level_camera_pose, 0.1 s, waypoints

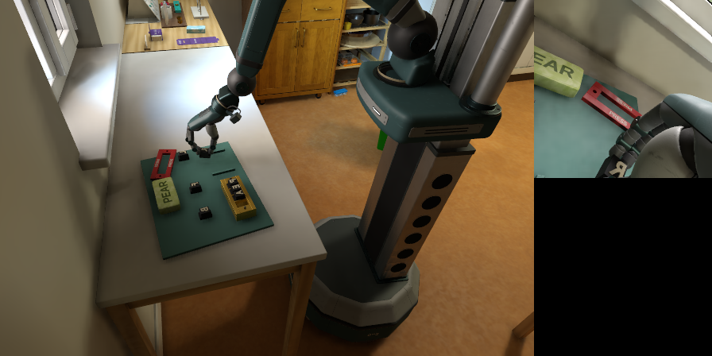R -168 619 799, 0 100 -8, -100 0 4, 20, tips 15 28 124, 21 62 126, 4 63 125. Camera 1479, 2 67 74, 100 -3 0
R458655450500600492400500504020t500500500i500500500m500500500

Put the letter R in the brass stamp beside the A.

R465648439499600492400500503005t501514496i500490497m500493498
